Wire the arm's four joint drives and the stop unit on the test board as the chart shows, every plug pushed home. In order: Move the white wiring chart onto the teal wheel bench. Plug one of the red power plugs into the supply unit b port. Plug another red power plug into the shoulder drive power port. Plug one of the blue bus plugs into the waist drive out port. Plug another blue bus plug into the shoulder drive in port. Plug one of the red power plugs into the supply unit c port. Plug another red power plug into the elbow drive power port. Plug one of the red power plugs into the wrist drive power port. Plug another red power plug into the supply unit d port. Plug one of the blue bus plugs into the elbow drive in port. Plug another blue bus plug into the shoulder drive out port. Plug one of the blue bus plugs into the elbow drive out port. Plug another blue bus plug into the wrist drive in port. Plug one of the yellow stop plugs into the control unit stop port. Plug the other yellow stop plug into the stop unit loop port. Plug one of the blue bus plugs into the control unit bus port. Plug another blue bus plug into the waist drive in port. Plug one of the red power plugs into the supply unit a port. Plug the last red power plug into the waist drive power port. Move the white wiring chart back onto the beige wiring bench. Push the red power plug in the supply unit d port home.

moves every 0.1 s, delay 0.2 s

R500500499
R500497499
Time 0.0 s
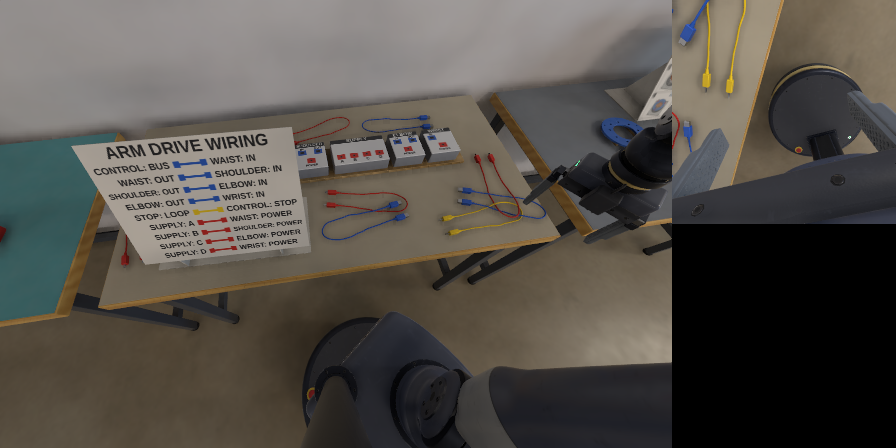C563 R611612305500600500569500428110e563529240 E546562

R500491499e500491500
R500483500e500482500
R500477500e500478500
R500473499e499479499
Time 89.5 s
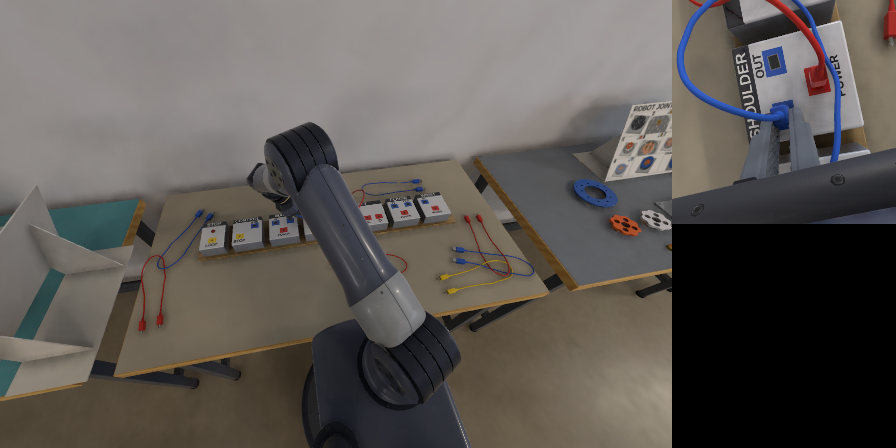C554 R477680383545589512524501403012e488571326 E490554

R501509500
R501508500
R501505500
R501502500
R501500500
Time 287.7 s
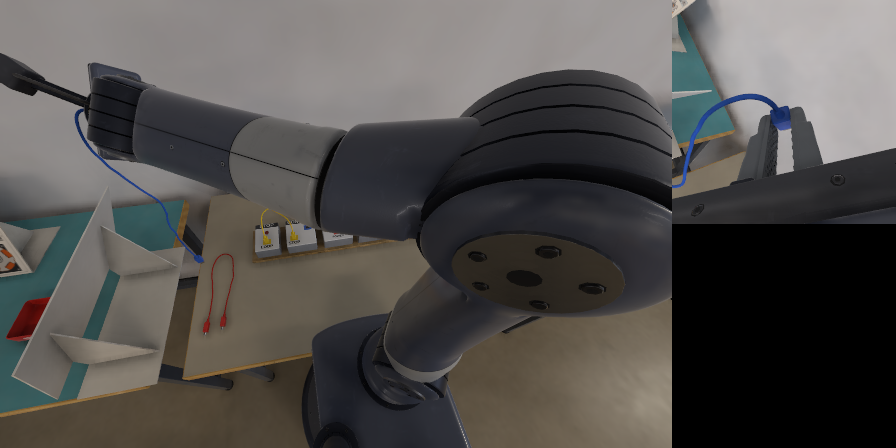C554 R410559342430531564517420558015e527529268 E490554

hold
hold
hold
hold
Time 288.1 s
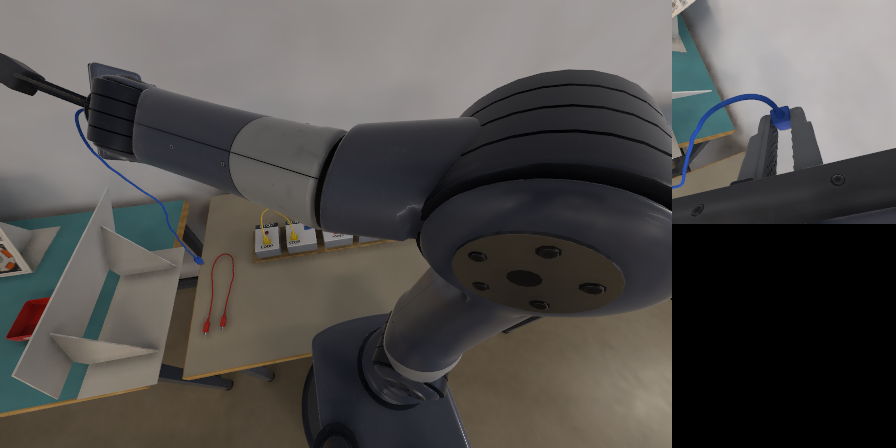C554 R410559342430531564517420558015e527529268 E490554

hold
hold
hold
hold
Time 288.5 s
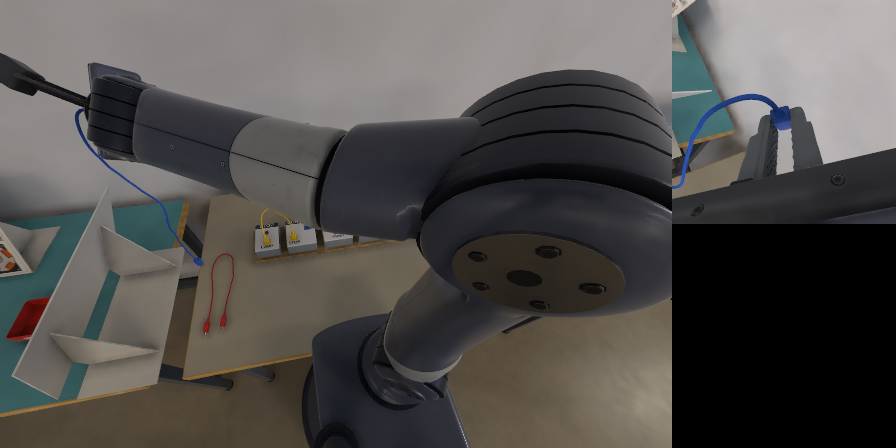C554 R410559342430531564517420558015e527529268 E490554

hold
hold
hold
hold
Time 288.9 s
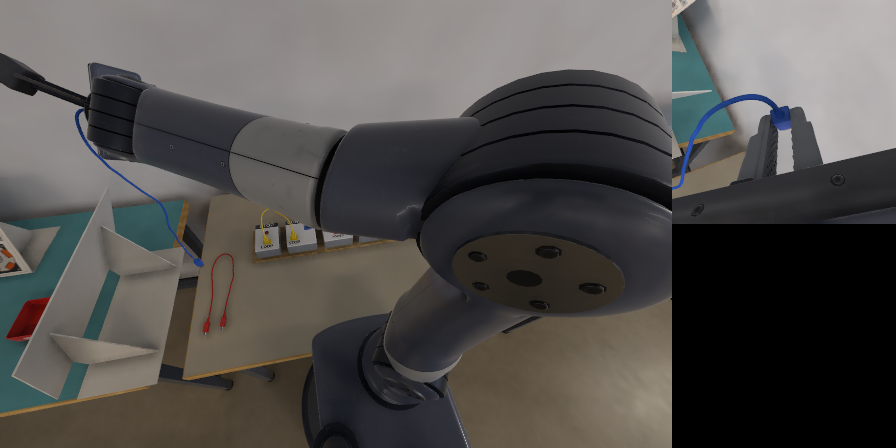C554 R410559342430531564517420558015e527529268 E490554

hold
hold
hold
hold
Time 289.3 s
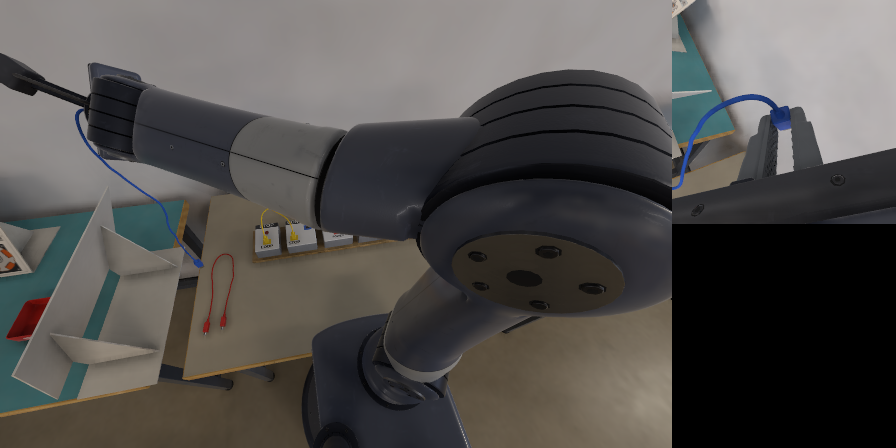C554 R410559342430531564517420558015e527529268 E490554

hold
hold
hold
hold
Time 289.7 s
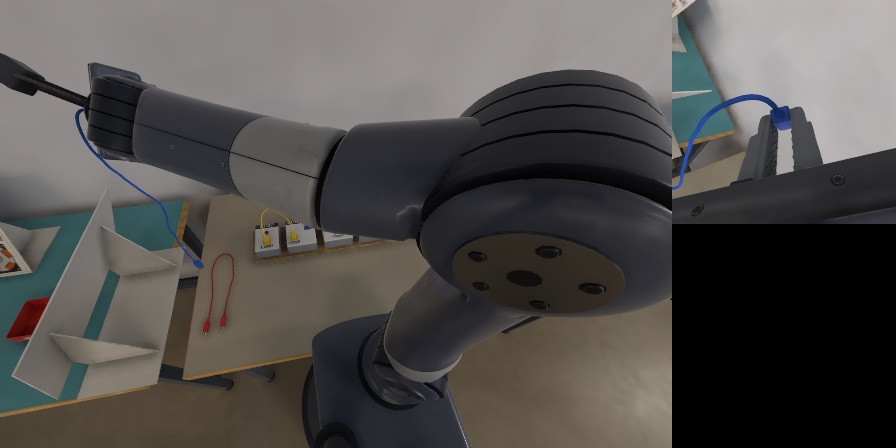C554 R410559342430531564517420558015e527529268 E490554

hold
R512501495499502500500
R522503490497504500500
R526503487496504501500
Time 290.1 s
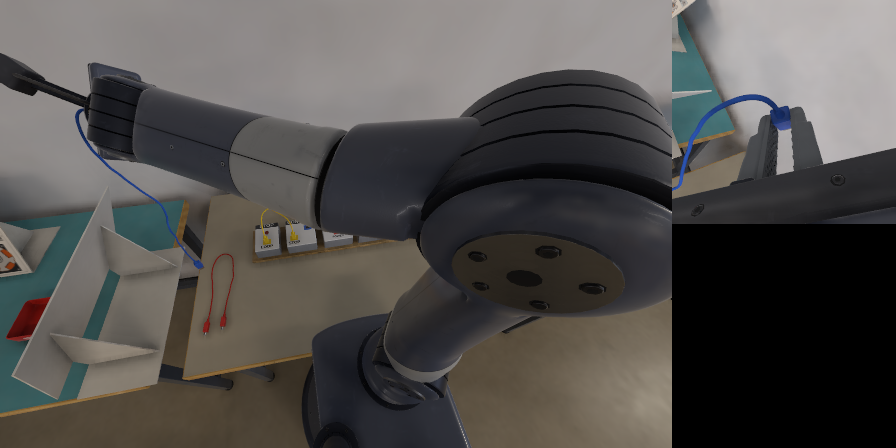C554 R410559342430531564517420558015e527529268 E490554

R525505488496504501500
R524507488496505500500
R525509486495506500500
R531514483494507501500
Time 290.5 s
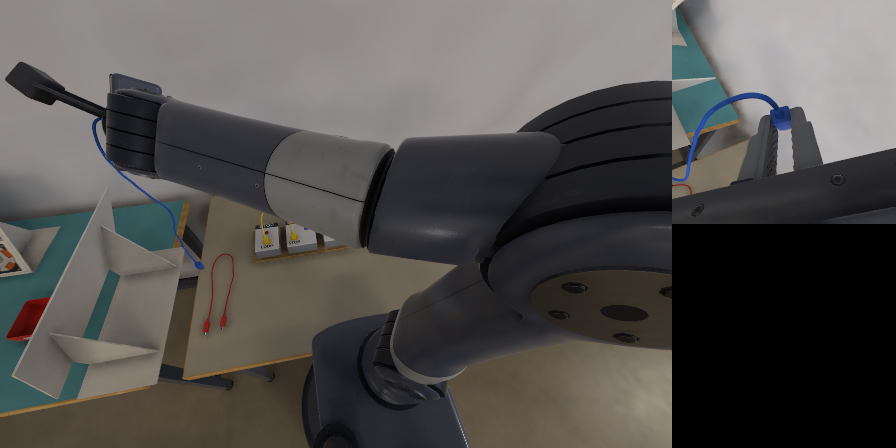C554 R420561338433534566521423561015e535529264 E490554

R539519479492509501500
R538525481491510501500
R532530484491510502500
R528534488490511503500
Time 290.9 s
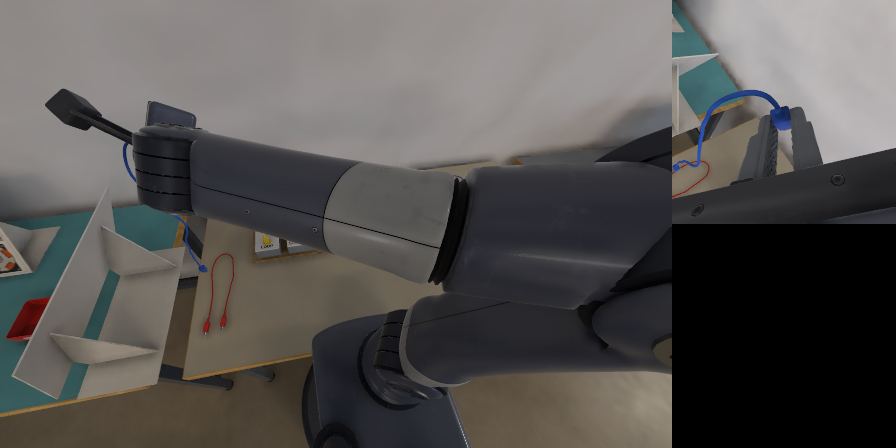C554 R433568330440539570529429565015e547530260 E490554

R527535492490511503500
R525537497490512503500
R522538502491512503500
R519542508491512504500
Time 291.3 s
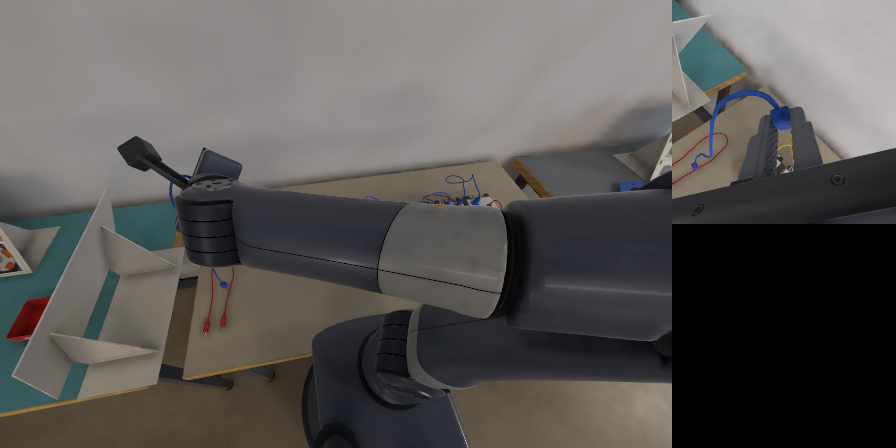C554 R446582324449547572542440568015e554531259 E490554

R515544514491512504500
R512544519491513504500
R512543523491513505500
R512541528491513506500
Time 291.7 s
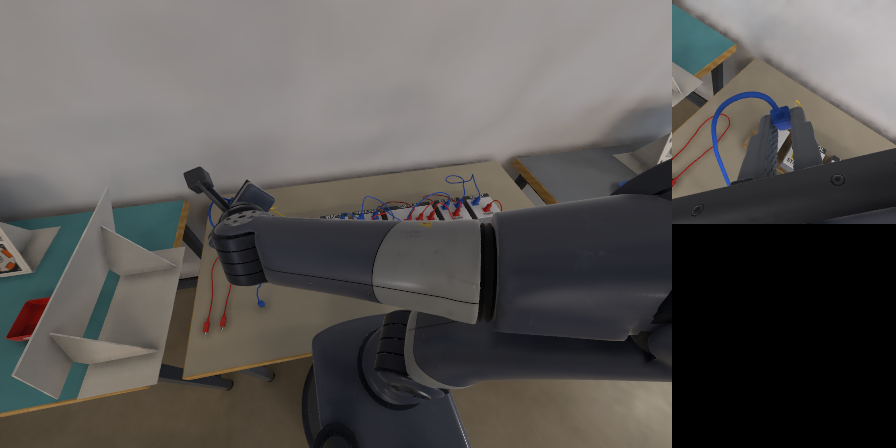C554 R454600327460554574558453566015e549531260 E490554

R513539532492513506500
R515538535493513506500
R516536535493513507500
R518536535493514507500
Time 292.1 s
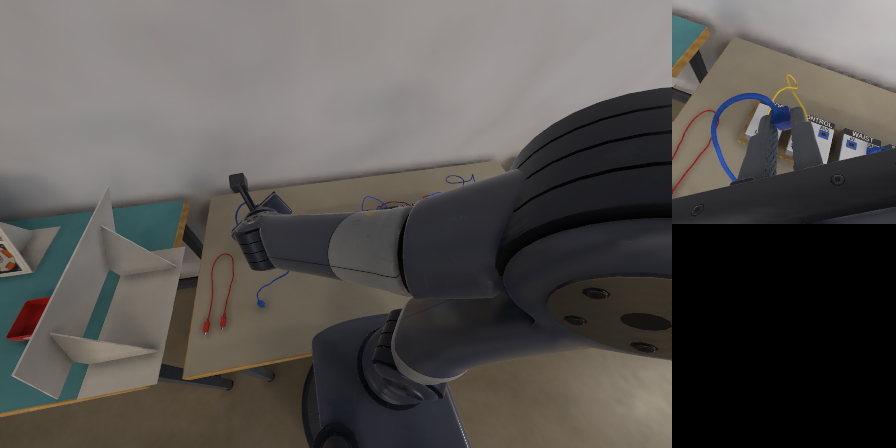C554 R459619339470561573574467559015e534529265 E490554

R518535534494513507500
R517536532494513507500
R515536529495513507500
R513536525496511506500
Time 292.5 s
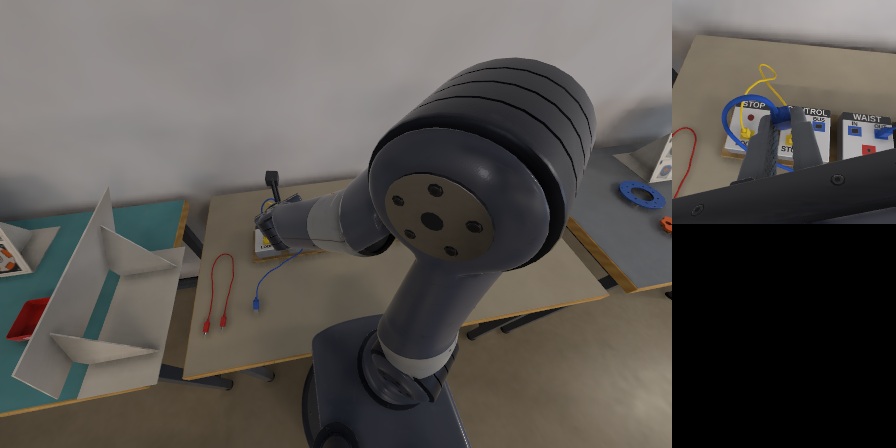C554 R466635354477566572587481545015e520531277 E490554

R514539523496510505500
R513536519497509505500
R511532515497508505500
R509527511498507504500
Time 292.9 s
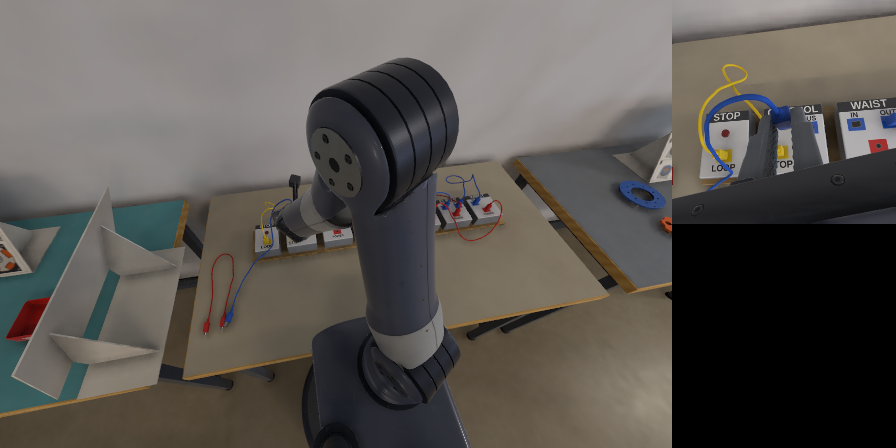C554 R473652366484570570595491531015e510537293 E490554

R507522509498506504500
R505521506499505503500
R504521504499503502500
R502518502
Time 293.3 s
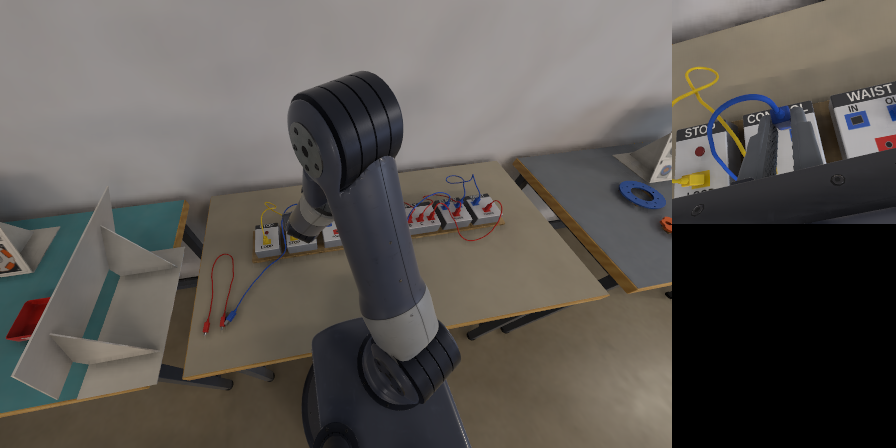C555 R476664371487571569598499520015e504544304 E490554

R502513500
R501507499
hold
hold
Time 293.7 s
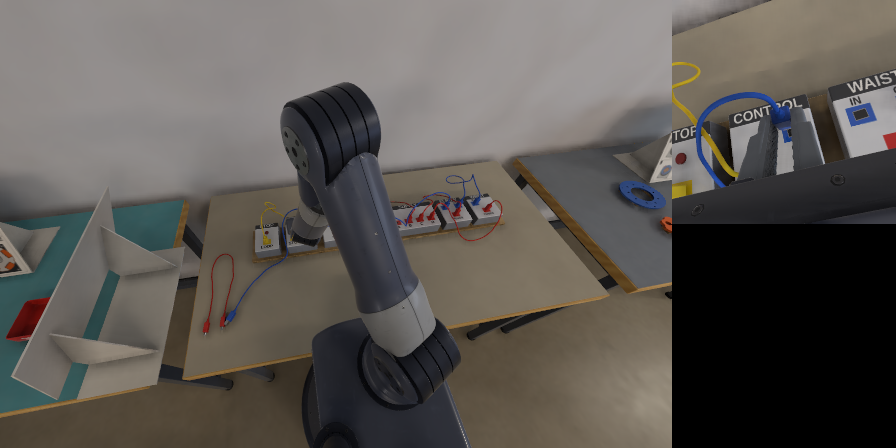C555 R477672373487572568598500518015e500550311 E490554

hold
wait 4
R502503499500497500500
R503507498500494500500
R502507498500495500500
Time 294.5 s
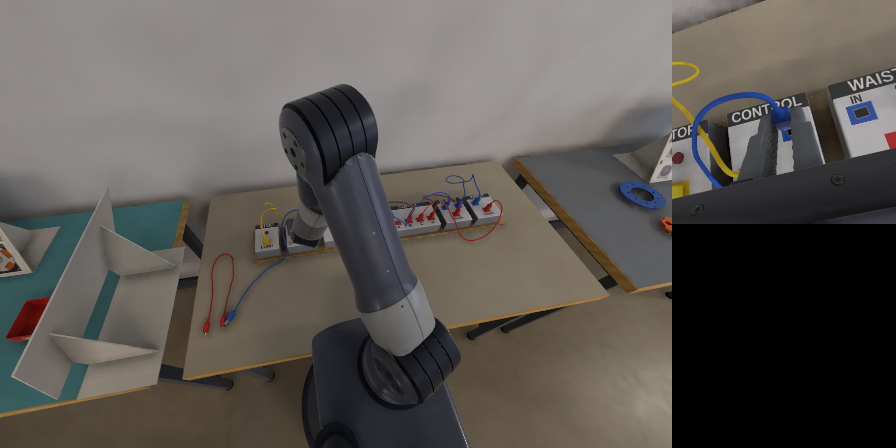C555 R477673373487572568598500518015e500550311 E490554

R501505499
R501504499
R501504499
R501505499
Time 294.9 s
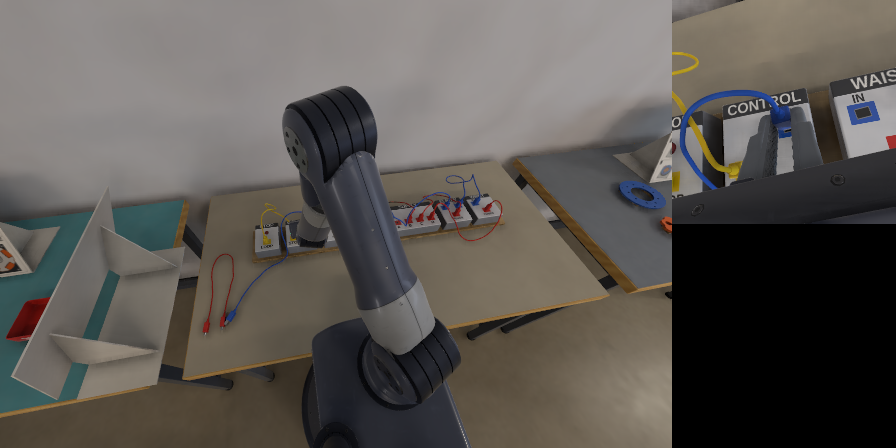C555 R478676372483572567597500524015e500552314 E490554

R501505500
hold
hold
hold
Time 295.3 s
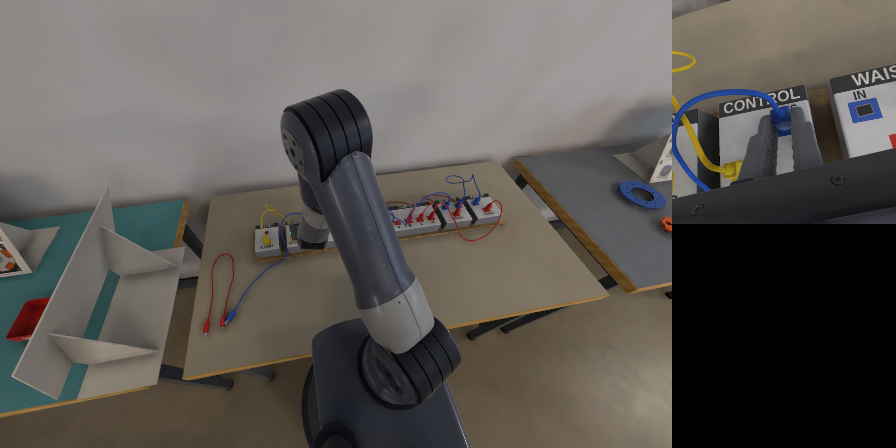C554 R478678372483572568597500524015e499554315 E490554

R501503499
R501505499
R501506499
R501507500
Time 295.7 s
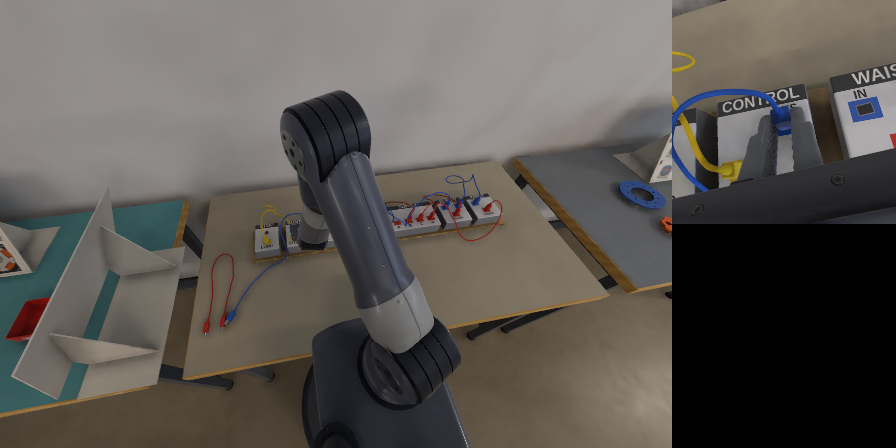C554 R478678372483572568597500524015e498554316 E490554

R501509500
R501509500
hold
hold
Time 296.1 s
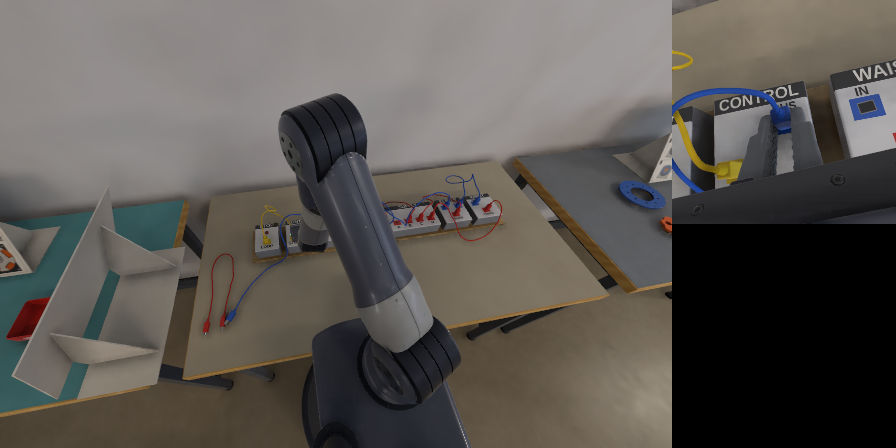C554 R478680372483571568597500524015e497556317 E490554

R501504500
R501502500
R501499499
R501497499
hold
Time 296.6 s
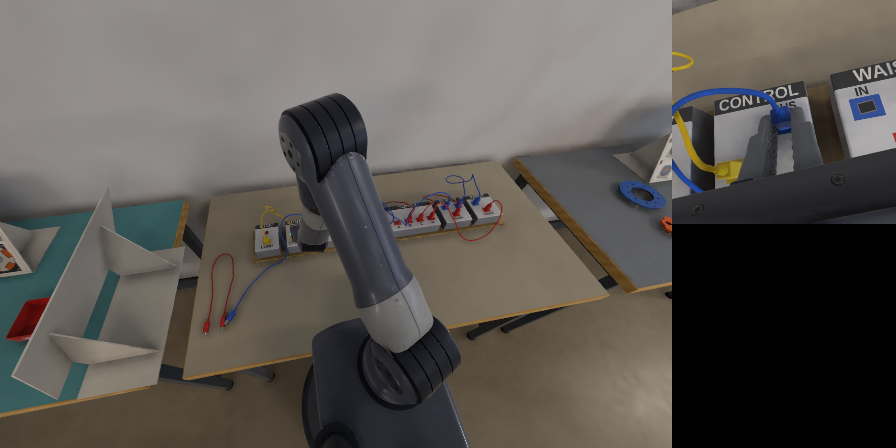C554 R478680372483571568597500524015e498556317 E490554

hold
R501497499501500500514
R501497499501500500511
R501498499
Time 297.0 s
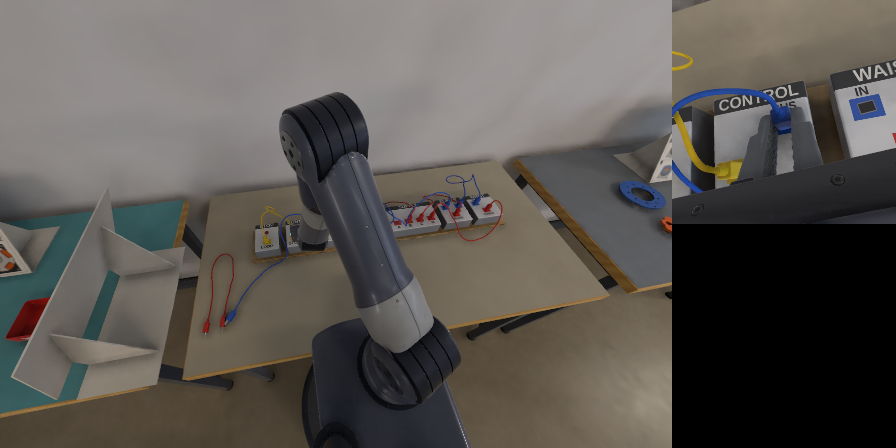C555 R478680372483572567597500524016e498555316 E490554

hold
R501494497
R503484492
R504471486
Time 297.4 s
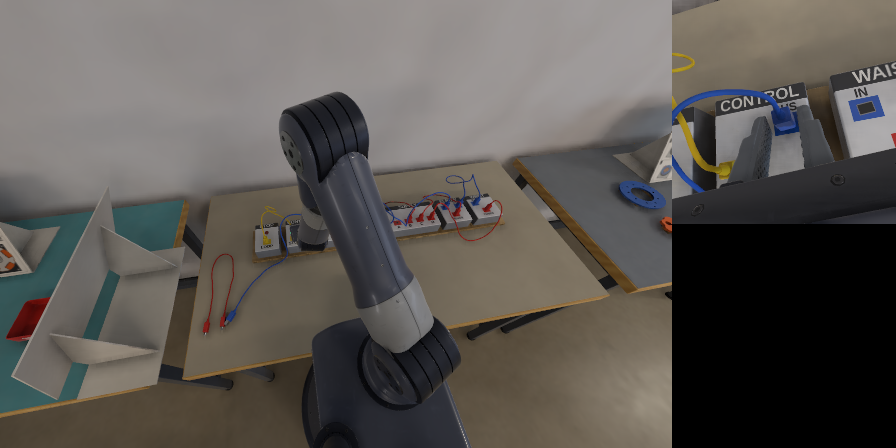C555 R478679372483572568597500524026e498555316 E490554

R504458481
R503457480499501500500
R501466483497501499500
R500477488496502499500
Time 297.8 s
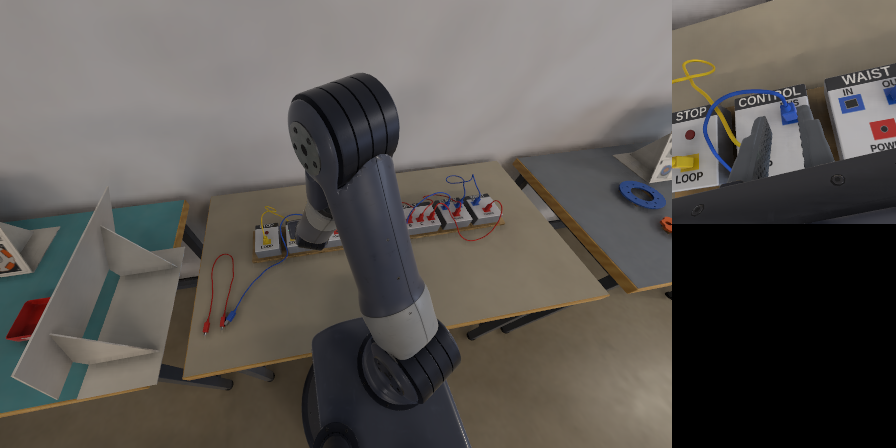C554 R479665366484572568597500524026e504545305 E490554

R500486492495502499500
R499491494494502499500
R498493494494502499500
R498493494495502499500
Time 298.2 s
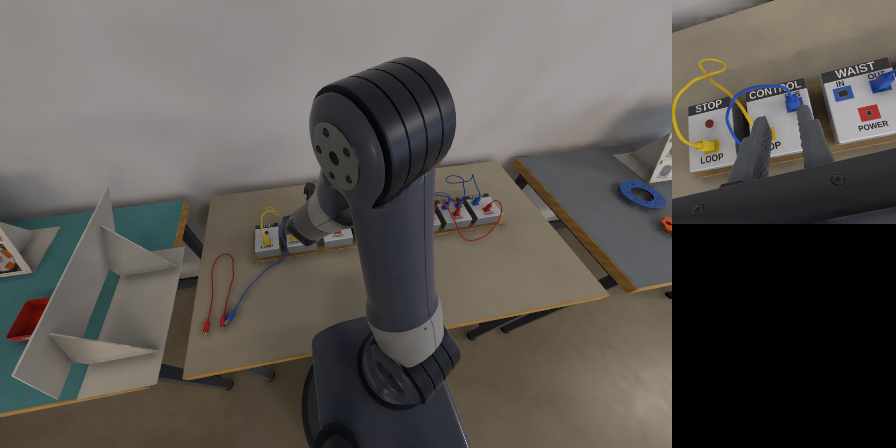C554 R478656361486576563598500521026e511537293 E490554

R498493494494502499500
R497493492493502498500
R495493491492503498500
R491494488490504499500
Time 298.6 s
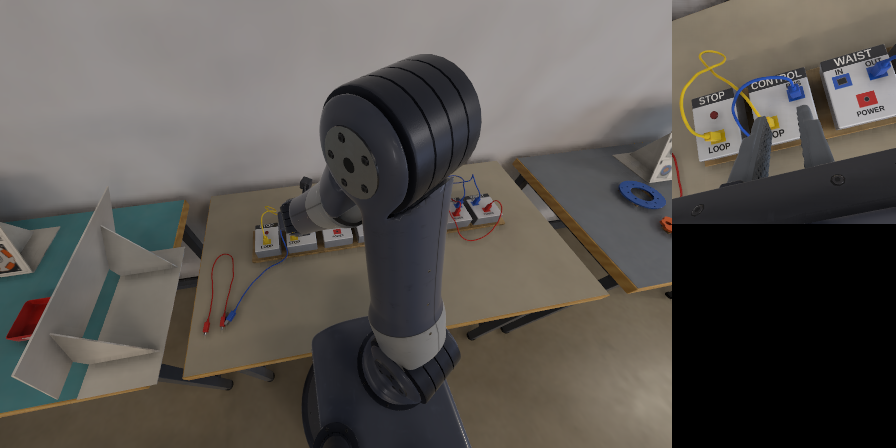C554 R477653358489581557598500518026e514535289 E490554

R486496485487505498500
R481497482485505498500
R478498480483506498500
R478499479481506499500
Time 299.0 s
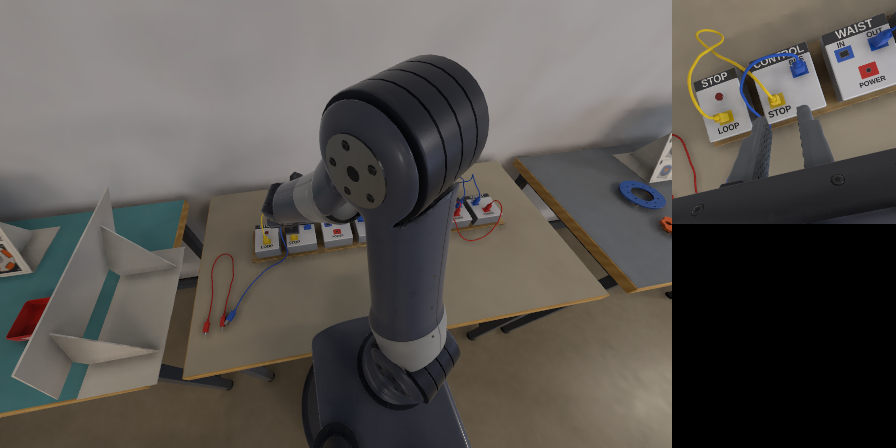C554 R472650353495590544599500512026e514534286 E490554

R478500479481506500500
R477501478481506500500
R477502479482507500500
R478504480482507500500
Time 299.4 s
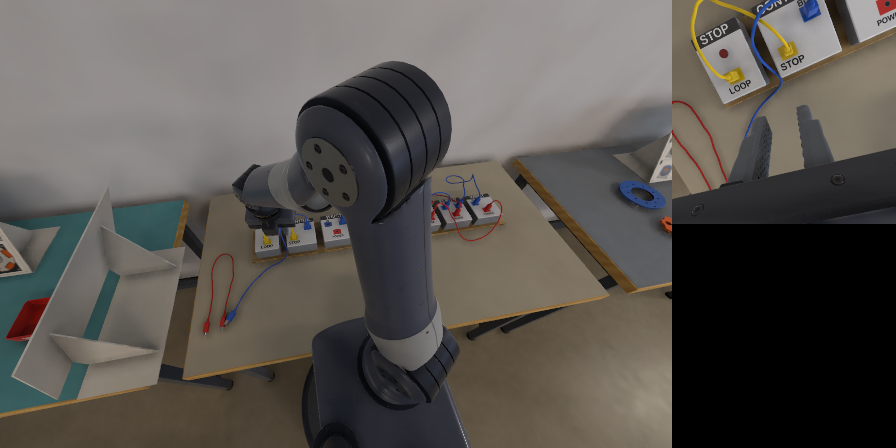C554 R461650344499598518600500503026e509536289 E490554

R479506480481507501500
R479508480482506501500
R480510481482506502500
R480513481482507502500
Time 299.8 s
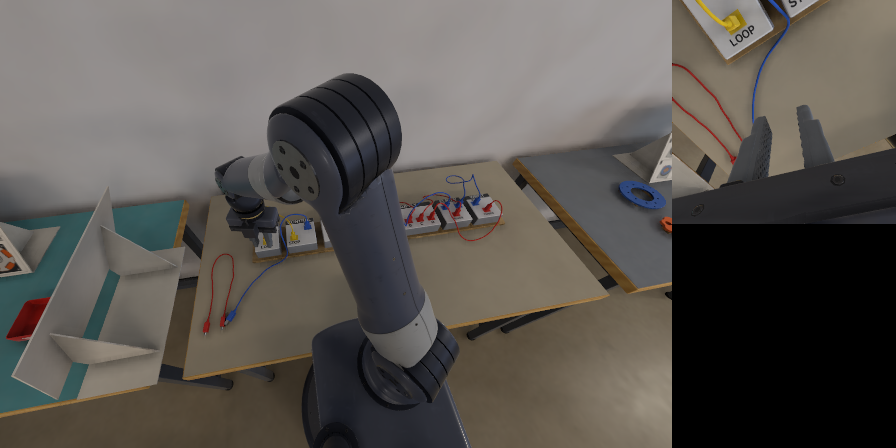C554 R451652335499600491600500493026e502541294 E490554

R482515483482507503500
R483518484482506503500
R485521486482507504500
R487523487482507504500
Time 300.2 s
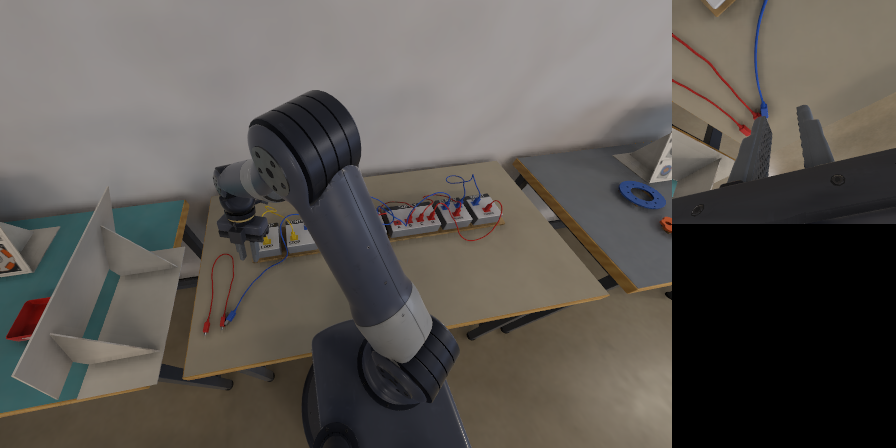C554 R442658327494593465599500483026e494548302 E490554

R488524488482507505500
R489525488482506505500
R490525489483506505500
R491526489483507506500
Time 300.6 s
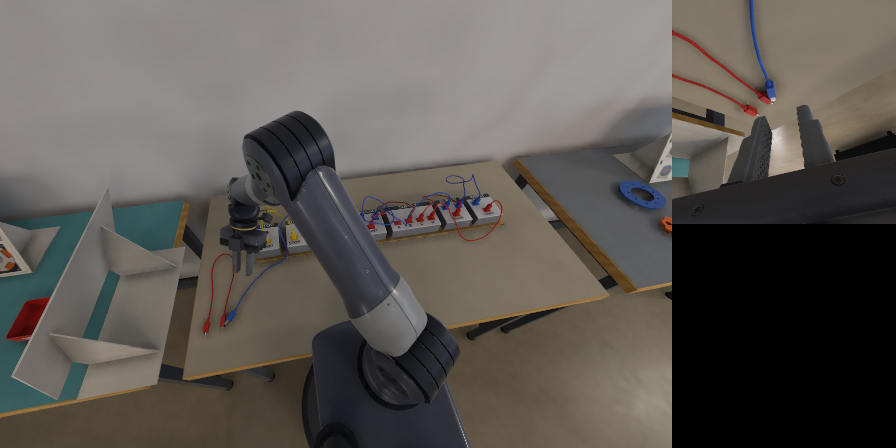C555 R436669321484580442596500473026e487559312 E490554

R492525489483507506500
R493524488485506506500
R494520488489505505500
R495515489493503503500
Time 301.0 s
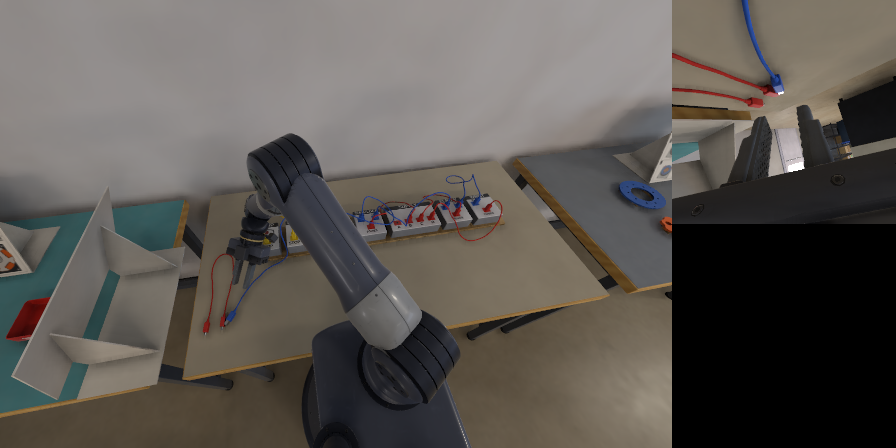C555 R432680317472561426593500464026e482574322 E490554

R496511490
R498507492
R500502495
hold
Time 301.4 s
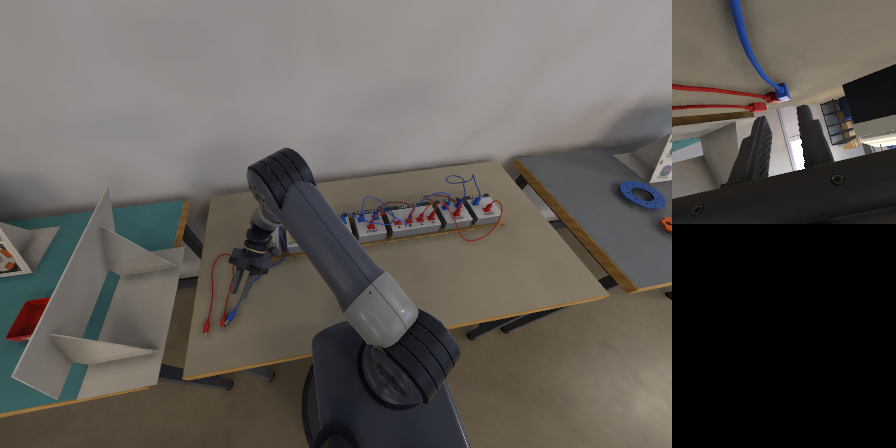C555 R429687312467553422592500461026e478583325 E490554

hold
R501499500
R498501494
R492505482
R490508476
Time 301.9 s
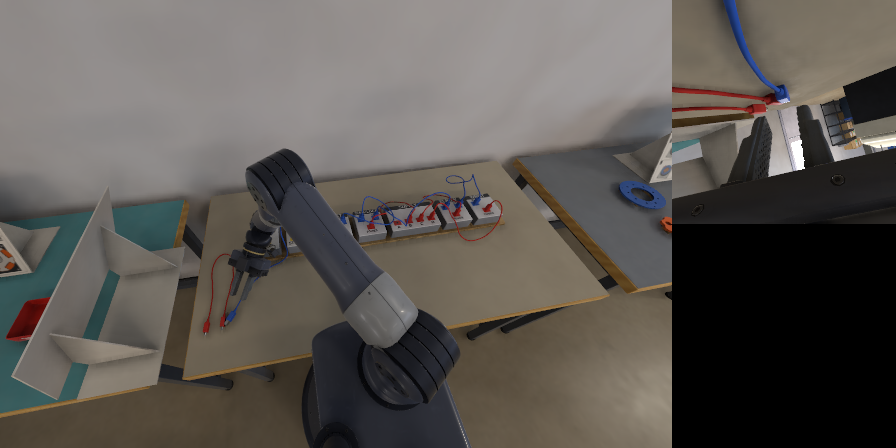C555 R429687312467553422592500461026e478583325 E490554

R491510477
R494511483
R496510489
R498508493
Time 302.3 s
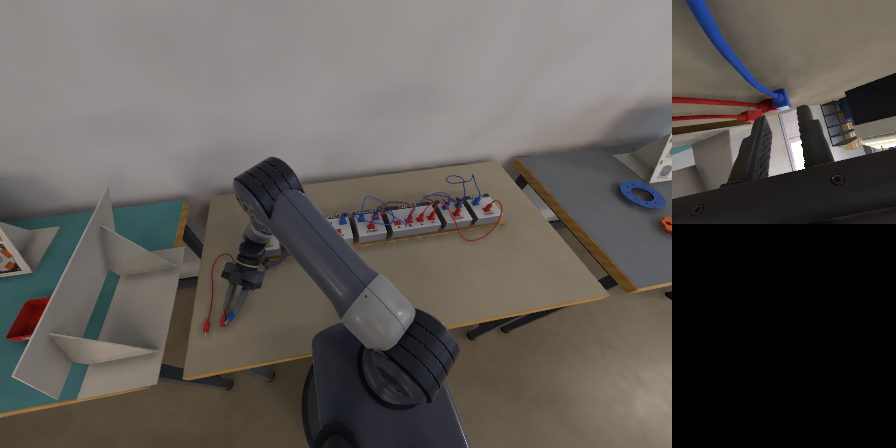C555 R425691302467553422592500461026e473585321 E490554

R500505497
R501502499
hold
hold
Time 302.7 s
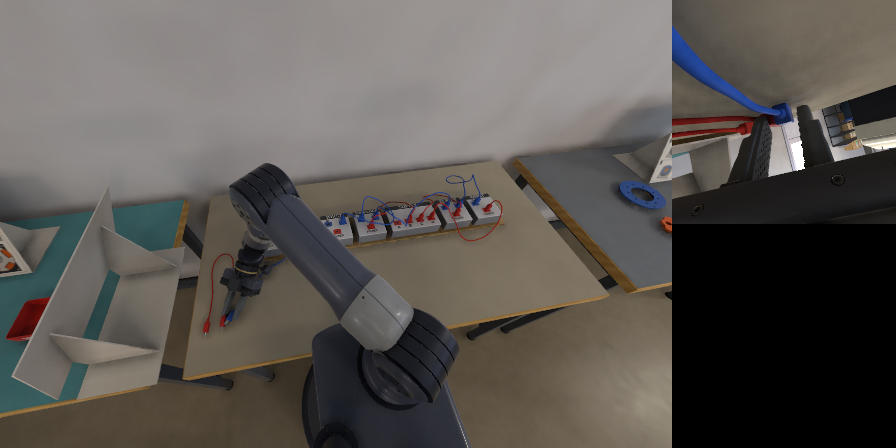C555 R424694300467553422592500461026e471587320 E490554

R501500500500500500474
hold
hold
hold
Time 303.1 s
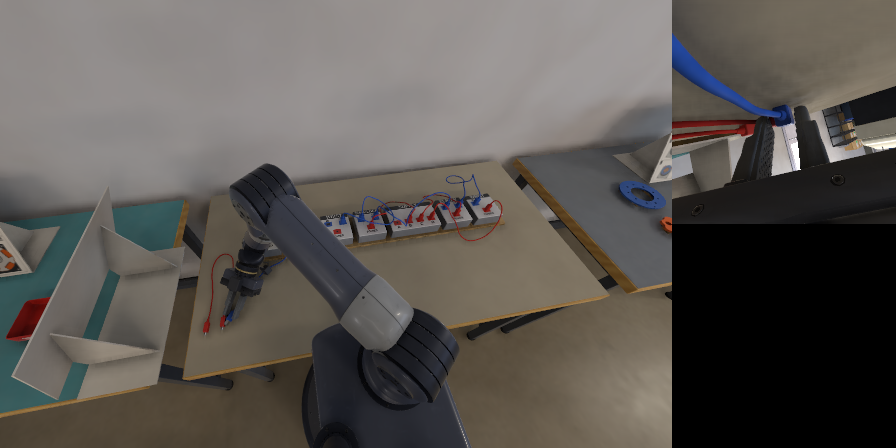C555 R424695300467553422592500461017e471588321 E490554

R501497499
R502487500
R503476502501501500500
R506467506506505497500
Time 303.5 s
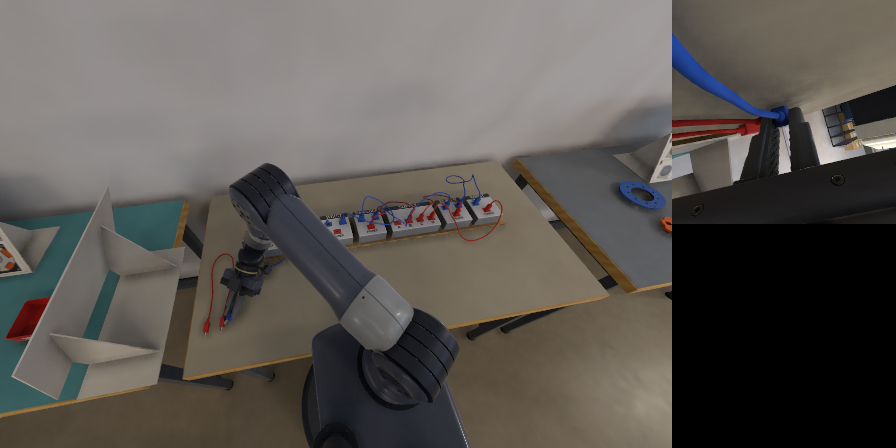C555 R424694300467553422592500461012e471588320 E490554

R510461510512508494500
R513459512514509493500
R515461514514510492500
R517465518514510492500
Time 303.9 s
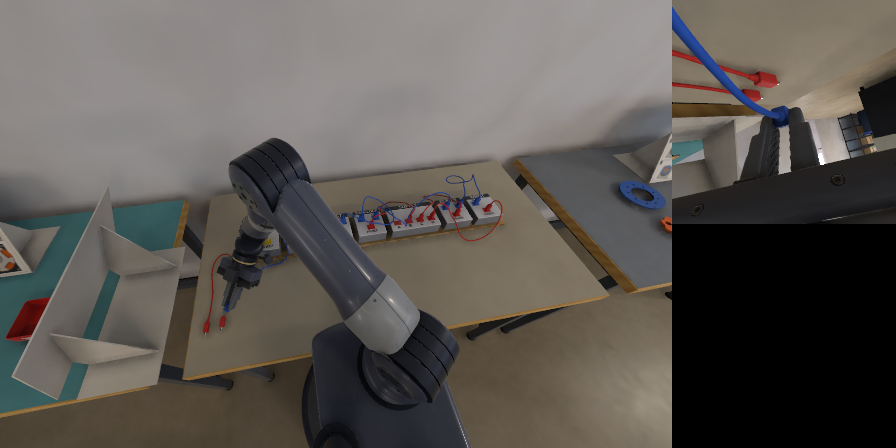C555 R427679304464564432588500453012e477572316 E490554

R520466520514510491500
R522470523513510490500
R524473525513510490500
R526478527512509489500
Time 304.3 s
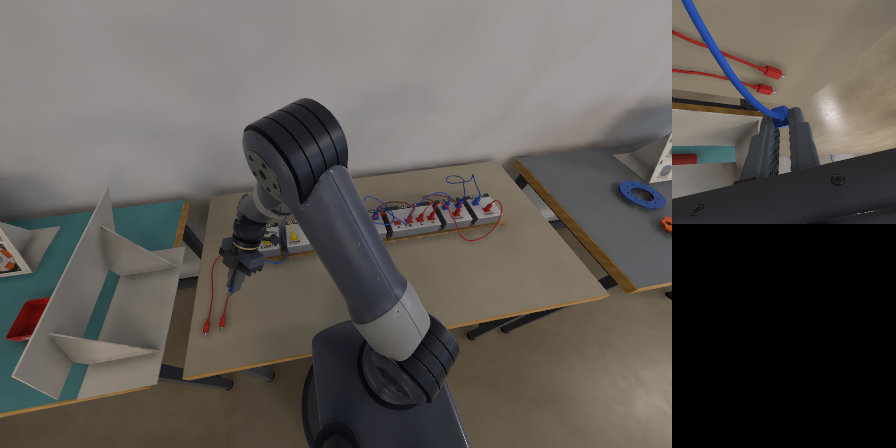C554 R434664312464581453580500440012e491552305 E490554

R528481529512509489500
R529485531512510488500
R530488531512510488500
R530490531511510487500
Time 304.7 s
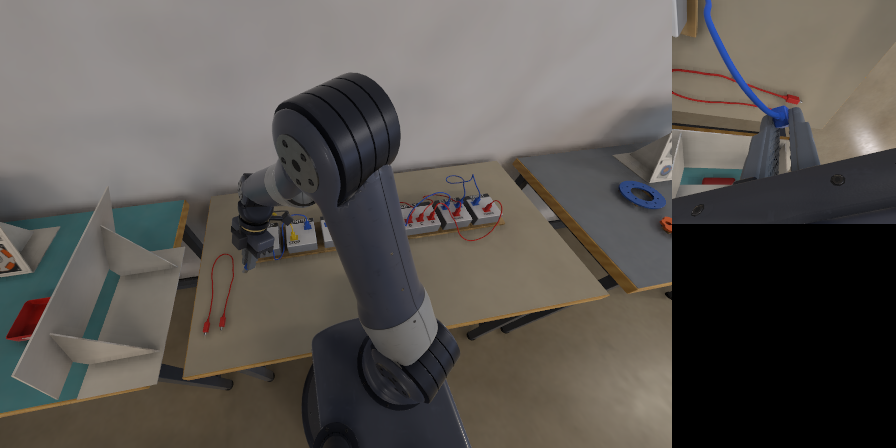C554 R445655324472592473570500429012e502542297 E490554

R531493532510510487500
R532495533510510486500
R531496533509510486500
R531497533509510486500
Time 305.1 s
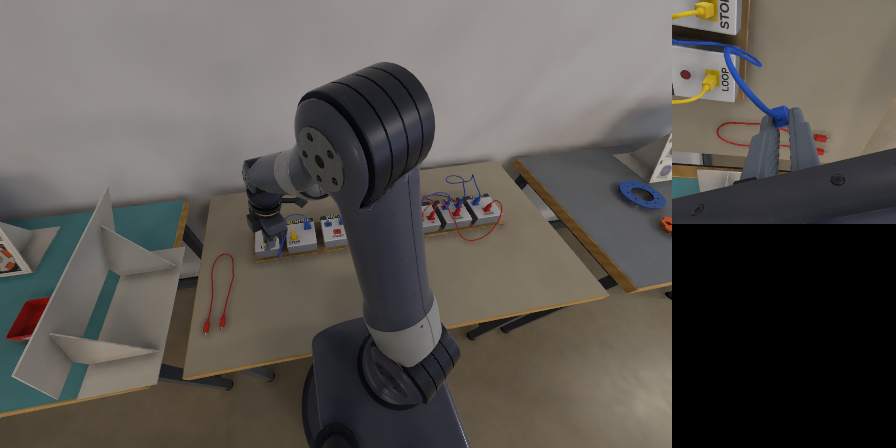C554 R458651338488599491558500419012e508538294 E490554

R532499532508510485500
R532500533508510484500
R532501533507510484500
R531502532507510485500
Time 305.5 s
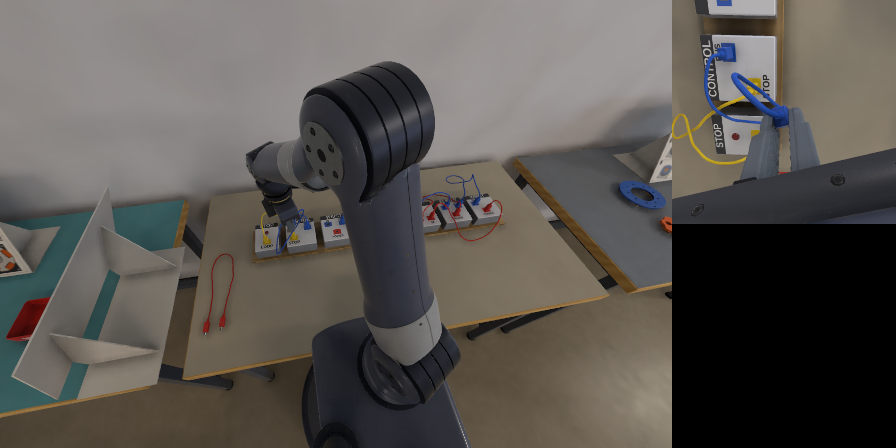C554 R472650352509600504545500411012e508539296 E490554

R532504532506510484500
R530509530505510484500
R529515529505510484500
R524526523504509485500
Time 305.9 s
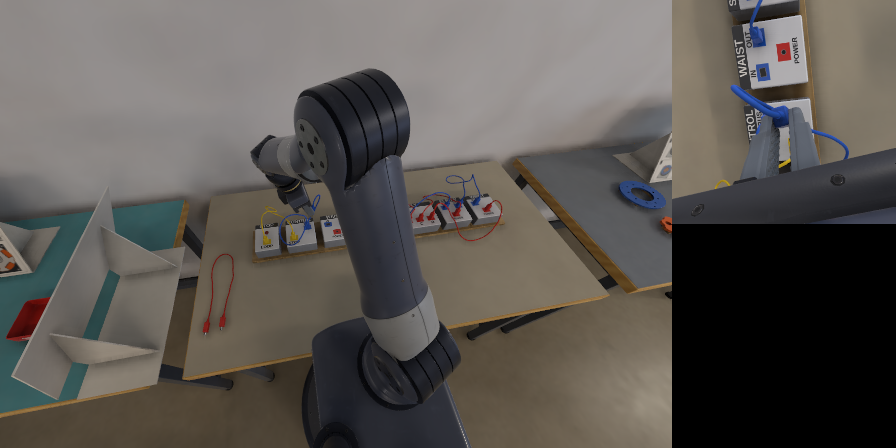C554 R485651366532594510531500405012e506543304 E490554

R517536516503508487500
R509538509502505492500
R505533504
R503524500
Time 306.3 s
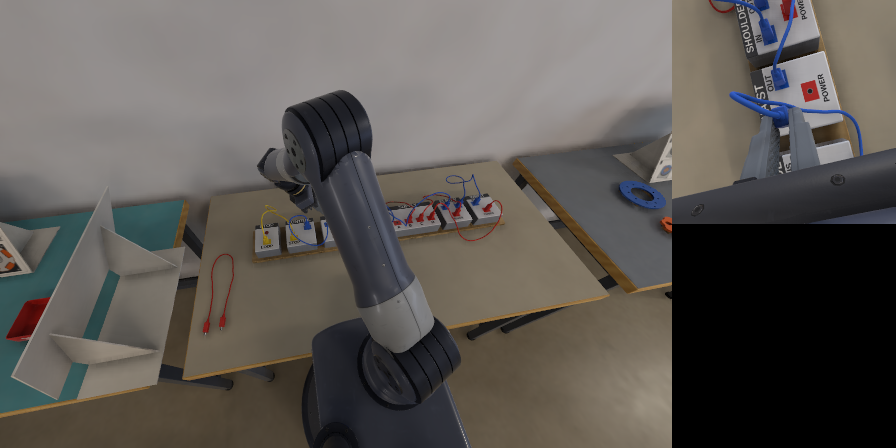C555 R494663375551585509518500402012e499554316 E490554

R502516499
R501508499
hold
hold
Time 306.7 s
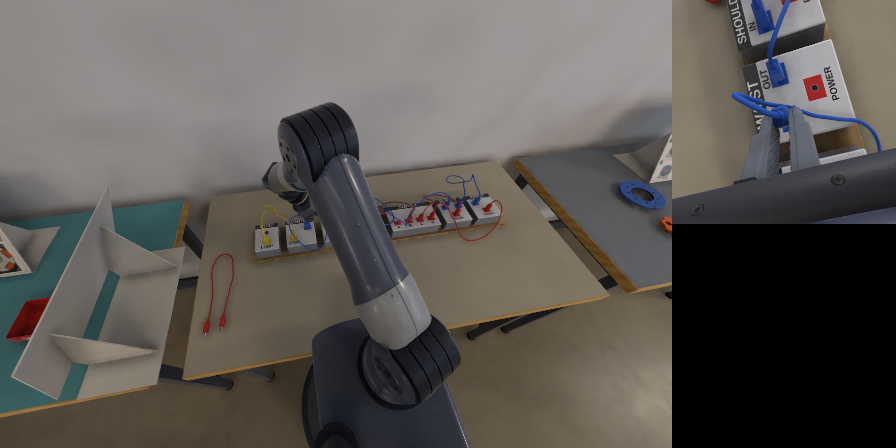C555 R494673376552585509517500402012e496561322 E490554

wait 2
R501504499500496500500
R501508499500493500500
R501507499
R501504500
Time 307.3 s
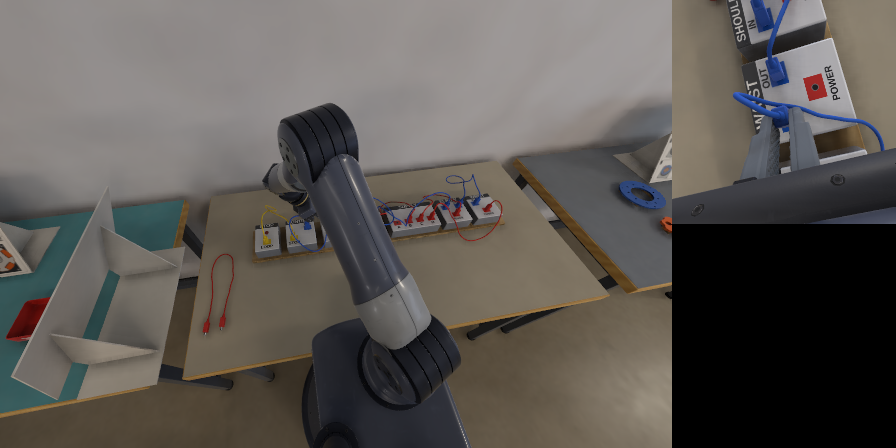C555 R495674376552585510520500402012e495561322 E490554

R501504499
R501504499
R501504499
R501505500
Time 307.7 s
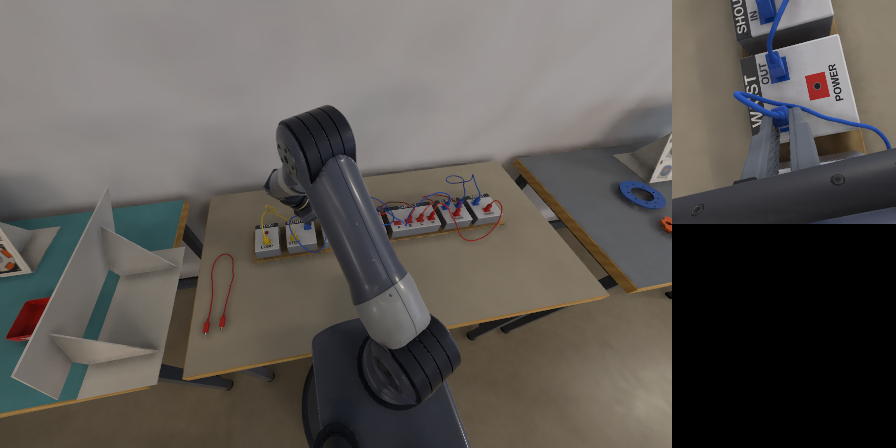C555 R495677376552585512523500403012e495563322 E490554

hold
hold
R500501499
hold
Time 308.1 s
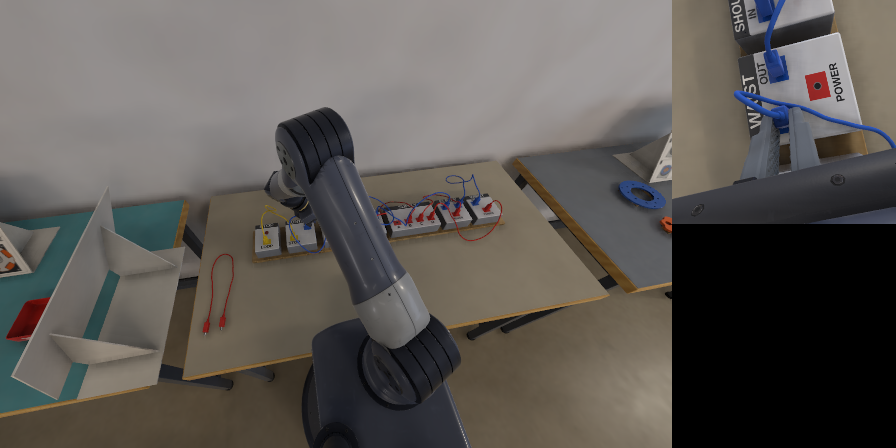C555 R495678376552584513523500403012e494564323 E490554

R500501499
R500503499
R500505499
R500507499
R500508499
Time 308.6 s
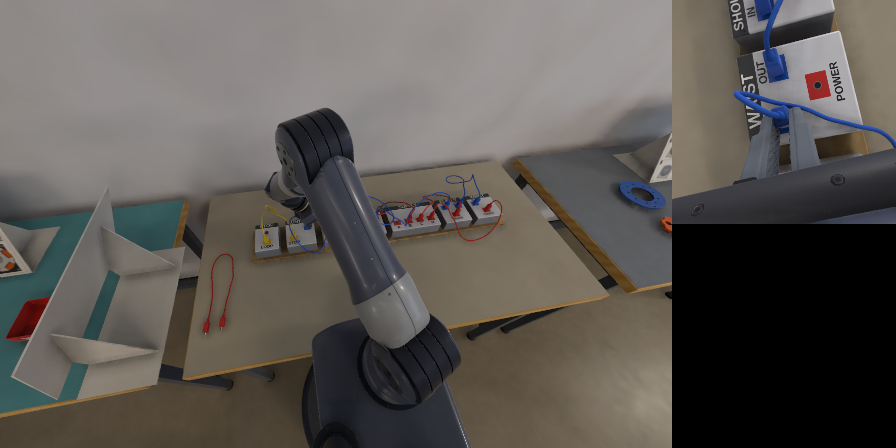C555 R495679376552584513523500403012e494564323 E490554

R500509499
R500509499
hold
hold
